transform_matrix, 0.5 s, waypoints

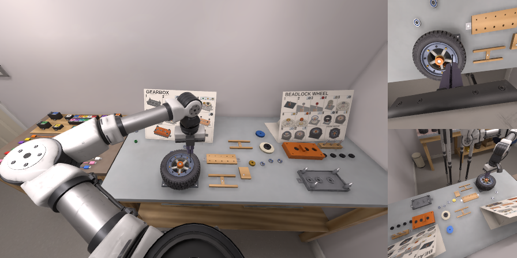R 629 16 169, 0 0 -100, 6 -100 0, 2. Base. Head 0 42. Camera 254 0 627, 74 0 -67, 0 -100 0
matrix: 0.998 0.060 -0.003 0.629 0.060 -0.998 0.003 0.016 -0.003 -0.003 -1.000 0.169; gripper: 0.002
base: 0.000 0.000 0.000
head: 0.001 0.731

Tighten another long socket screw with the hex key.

matrix: 0.458 -0.889 -0.005 0.629 -0.889 -0.458 0.007 0.016 -0.008 0.002 -1.000 0.168; gripper: 0.000
base: 0.000 0.001 0.000
head: -0.005 0.734
